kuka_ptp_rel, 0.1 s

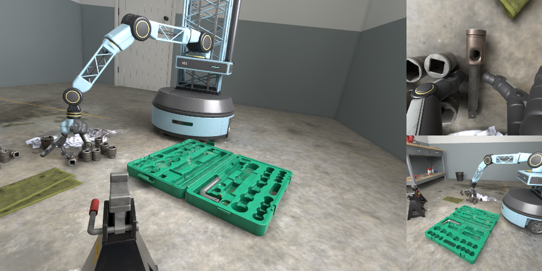R joints 27 85 -8 61 31 33 5, 779 -396 24, 14 9 -99, 52 -85 0, 33, tips 0 -29 175, 30 122 159, 0 27 178, -30 124 158. Torso joints 7. Camera 1683 360 528, -94 -15 -31, -19 97 12

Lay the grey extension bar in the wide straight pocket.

PTP_REL {A1 -0.03, A2 -0.26, A3 0.00, A4 0.26, A5 -0.01, A6 0.00, A7 0.00}
GRIP(33.1)
